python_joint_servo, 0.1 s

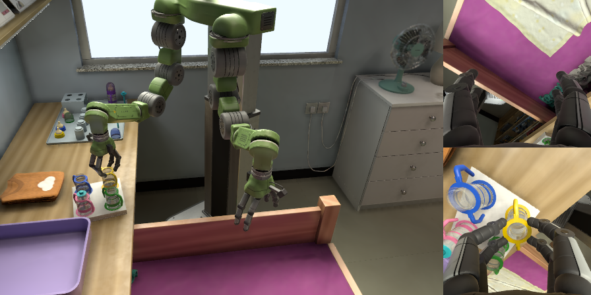R joints -21 3 40 70 121 147 -53, 497 -36 108, 0 0 -100, -96 -26 0, 32, tips 18 -24 146, 18 24 146, -18 24 146, -18 -25 146. L joints 65 -18 83 50 115 154 -123, 253 569 194, 0 0 -100, 99 13 0, 126, tips 18 74 147, 18 -74 147, -18 -74 147, -18 74 147. Torso joints 720. Base. Camera 889 1141 977, -54 -64 -54, -78 63 3
right.servo_j([-0.369, 0.050, 0.692, 1.216, 2.110, 2.558, -0.930])
right.gripper.move(0.032)
right.move_thumb(0.018, -0.024, 0.146)
right.move_index(0.018, 0.024, 0.146)
right.move_middle(-0.018, 0.024, 0.146)
right.move_ring(-0.018, -0.025, 0.146)
left.servo_j([1.137, -0.310, 1.449, 0.872, 2.003, 2.688, -2.145])
left.gripper.move(0.126)
left.move_thumb(0.018, 0.074, 0.147)
left.move_index(0.018, -0.074, 0.147)
left.move_middle(-0.018, -0.074, 0.147)
left.move_ring(-0.018, 0.074, 0.147)
torso.move(0.720)
base.move(0.000, 0.000, 0.000)

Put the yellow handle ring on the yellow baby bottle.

right.gripper.move(0.018)
right.move_thumb(0.019, -0.016, 0.143)
right.move_index(0.019, 0.011, 0.143)
right.move_middle(-0.017, 0.013, 0.143)
right.move_ring(-0.017, -0.013, 0.143)
